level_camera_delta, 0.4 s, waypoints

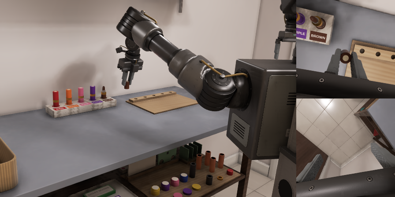R 689 197 1475, 0 100 0, -98 0 -17, 110. L -86 347 1408, -18 96 22, 78 0 63, 23. Base. Camera 460, 1 29 96, 100 -5 0

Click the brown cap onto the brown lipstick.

R500500500 L408477494500502501478 B500500500
